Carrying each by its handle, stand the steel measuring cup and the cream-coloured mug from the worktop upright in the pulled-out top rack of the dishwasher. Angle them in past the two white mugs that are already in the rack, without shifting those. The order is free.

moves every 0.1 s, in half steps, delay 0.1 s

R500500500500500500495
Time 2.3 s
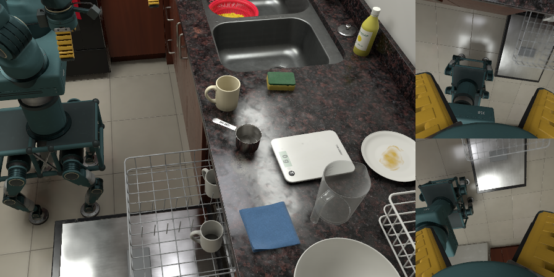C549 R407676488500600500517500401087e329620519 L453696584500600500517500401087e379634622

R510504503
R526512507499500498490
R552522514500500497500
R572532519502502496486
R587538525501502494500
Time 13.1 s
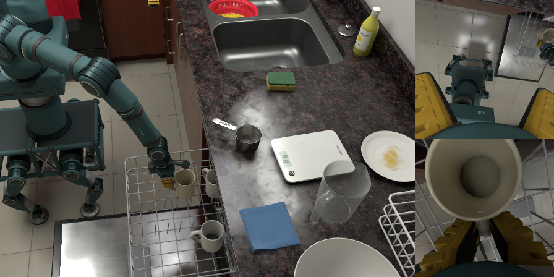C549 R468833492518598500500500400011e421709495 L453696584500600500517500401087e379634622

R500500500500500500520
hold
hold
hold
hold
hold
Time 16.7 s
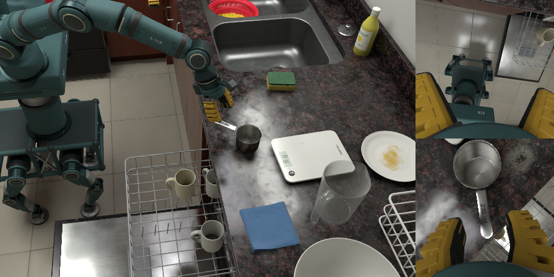C549 R512731482536591479451500413049e414663508 L453696584500600500517500401087e379634622

hold
hold
hold
hold
R506514498500500500482
R513526494
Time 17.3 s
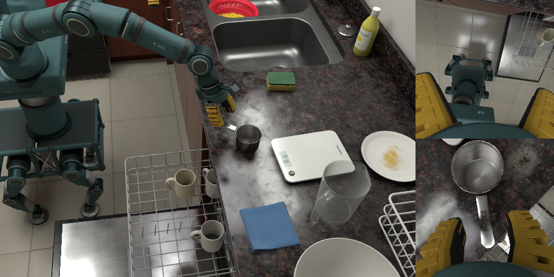C549 R513733482537591479451500413049e416665508 L453696584500600500517500401087e379634622

R517536492
R517534489
R512530493
R509522495
hold
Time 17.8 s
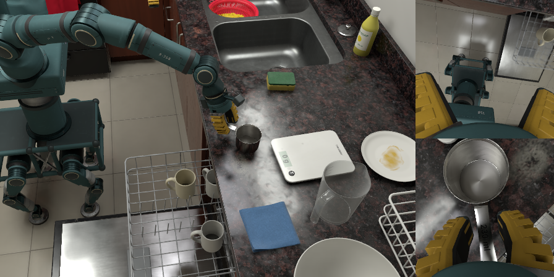C549 R517742480537591479451500413033e420673508 L453696584500600500517500401087e379634622

R502504499
hold
R500500500500500500467
hold
hold
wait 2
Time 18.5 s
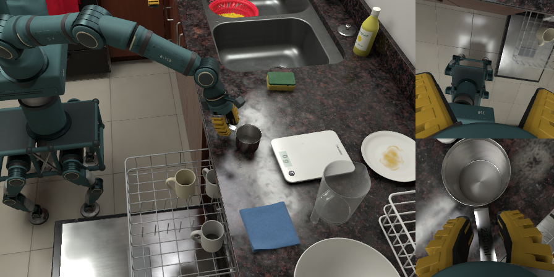C549 R518743479537591479451500413027e420675508 L453696584500600500517500401087e379634622

hold
hold
R502494499
R502482499
R500464500
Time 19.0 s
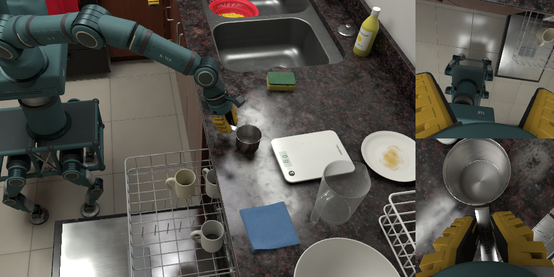C549 R518742479537591479451500413014e420675508 L453696584500600500517500401087e379634622

R500452500
R500454500
R500462500
R500480500
hold
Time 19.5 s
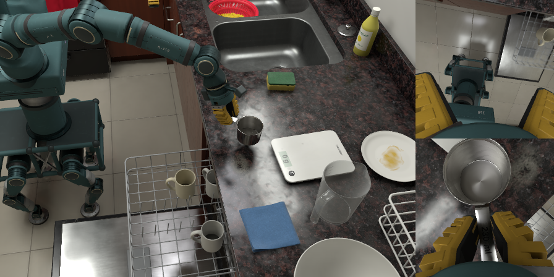C549 R517732479537591479451500413014e419671508 L453696584500600500517500401087e379634622

hold
hold
R484500502500502500500
R464500503500506500500
R441498503500510500500
R421498504500514500500
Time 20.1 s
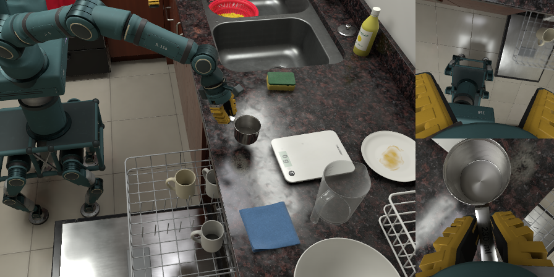C549 R514731480536591479450500414014e416667508 L453696584500600500517500401087e379634622

R403498506500518500500e439414500
R391500508500520500500
R388504507501520502500
R388512507501520502500
R392522509501522502500
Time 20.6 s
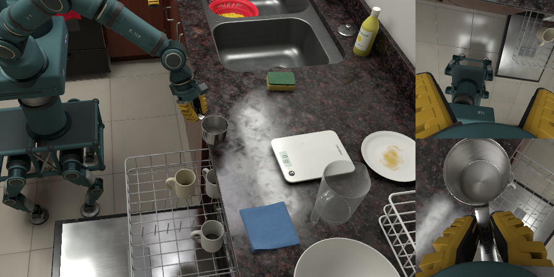C549 R489732481533590473437500422014e401646509 L453696584500600500517500401087e379634622

R395532512498524501500
R400546516498526501500
R407558518500526500500
R418574519501526502500
R431584522501526502500
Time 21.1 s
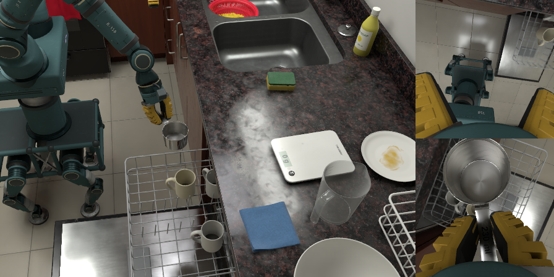C549 R463741484527590467422500437014e393636517 L453696584500600500517500401087e379634622

R445592524498524501500
R453600525498524501500
R465604523500522500500
R475606523500522500500
R482606522500520500500
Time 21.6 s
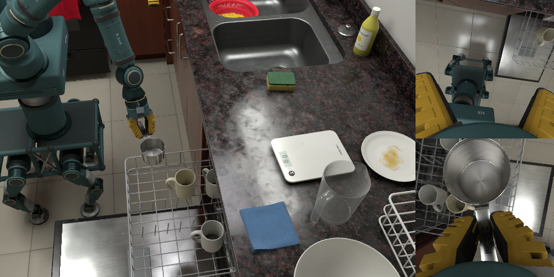C549 R449766490519591462410500456014e410648538 L453696584500600500517500401087e379634622

R486606524500518500500
R486606524500518500500
R486608524500520500500
R486608521500518500500
R488608520500516500500
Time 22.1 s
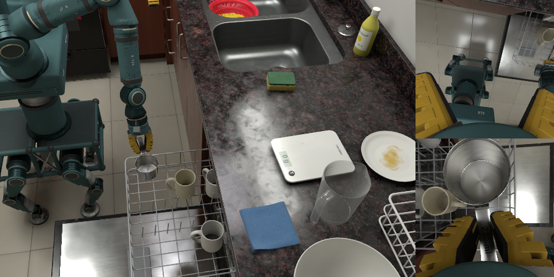C549 R445794496511591459404500473014e425675553 L453696584500600500517500401087e379634622

R490608516499512498500
R494602512499508498500
R495598507500506500500e508600517
R498586504e505588506
R497572502
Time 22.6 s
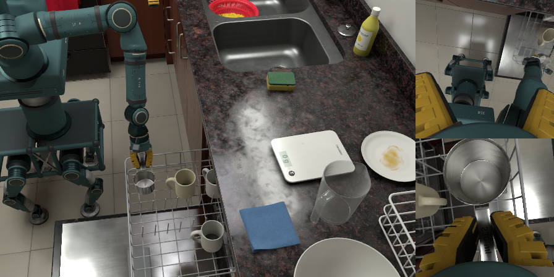C549 R443821500507590458402500483014e430702559 L453696584500600500517500401087e379634622

R498556501
R498546501
R500540500
R503530500
R500522500
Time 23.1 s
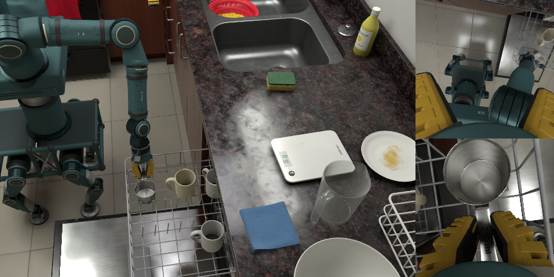C549 R442836500507591458401500483014e430717559 L453696584500600500517500401087e379634622

R500512500
hold
hold
hold
R500500500500500500500
hold
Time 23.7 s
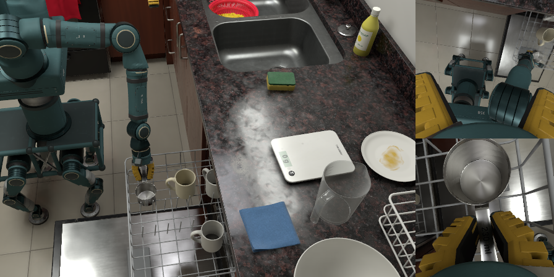C549 R442839500507590458401500483014e430720559 L453696584500600500517500401087e379634622

hold
hold
R500500500500500500518
hold
hold
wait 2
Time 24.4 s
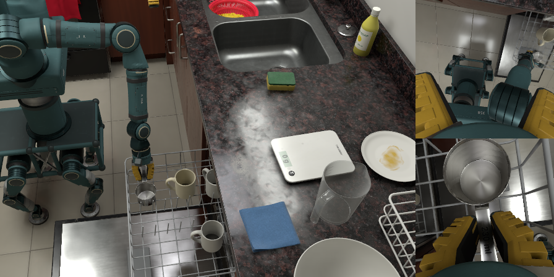C549 R442839500507590458401500483015e430720559 L453696584500600500517500401087e379634622

hold
R500494503
R499478511
R496456521502500499500
R495434529
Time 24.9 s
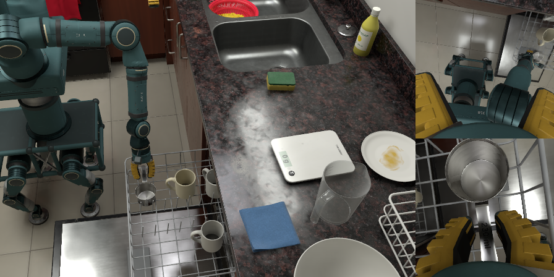C549 R442836501507590458401500483028e430718560 L453696584500600500517500401087e379634622

R492420532500500500510
R492406532
R489400524501502502540
R486396514
R484410505
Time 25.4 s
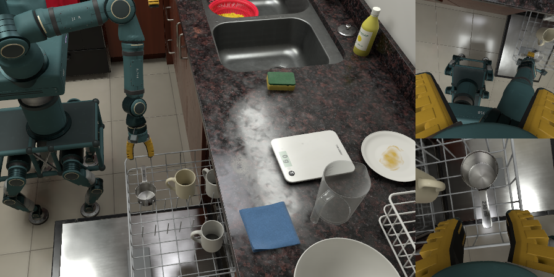C549 R440813509507591459401500483063e428697567 L453696584500600500517500401087e379634622

R490450500498500501500
Re498482491
R502500499
hold
Re501496489
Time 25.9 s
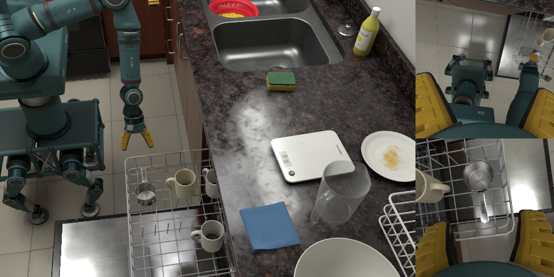C549 R438804509507591458401500483069e426684566 L453696583500600500517500401087e379633622

hold
R499500498
Re501494489
hold
Re502494486
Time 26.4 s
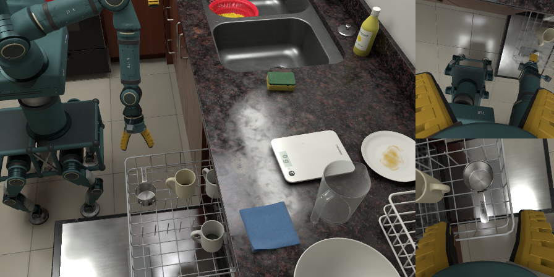C549 R438804509507591458401500484069e426683563 L453696584500600500517500401087e379634622

hold
R500500500e503496482
Re502490483
hold
Re502494480
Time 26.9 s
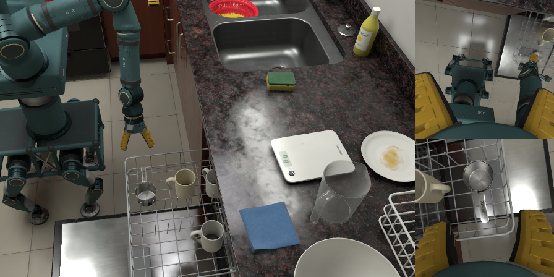C549 R438804509507591458401500483069e426681560 L453696584500600500517500401087e379633622

hold
R496482498500500500518e497476477
R492450499
R489434499
R490444500
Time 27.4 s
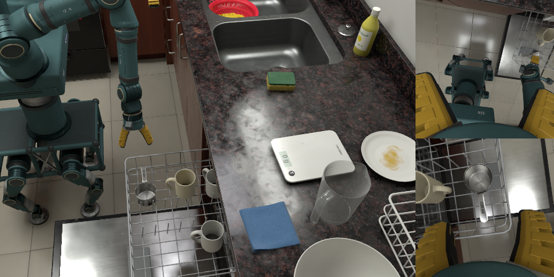C549 R437797509507591458401500483069e425675556 L453696583500600500517500401087e379633622

R493468498
R499486498
hold
R500500500
hold
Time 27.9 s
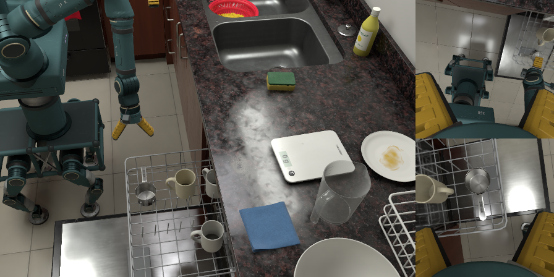C549 R436791509507591458401500483087e422668558 L453696584500600500517500401087e379633622

hold
hold
hold
hold
hold
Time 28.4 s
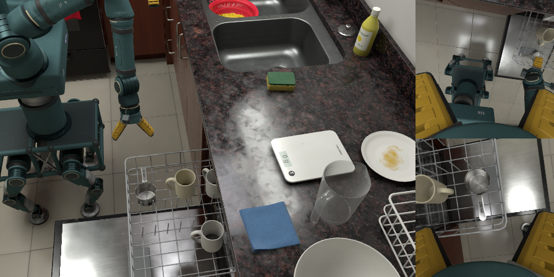C549 R436791508507591458401500483087e422668558 L453696584500600500517500401087e379633622

hold
hold
hold
hold
hold
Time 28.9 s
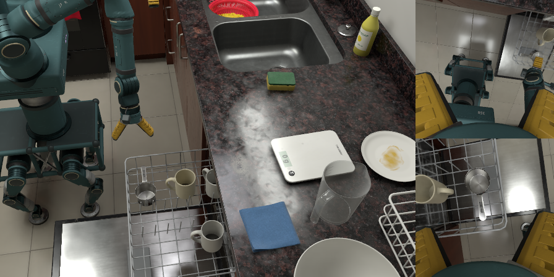C549 R436791508507591458401500483087e422668558 L453696584500600500517500401087e379633622

done
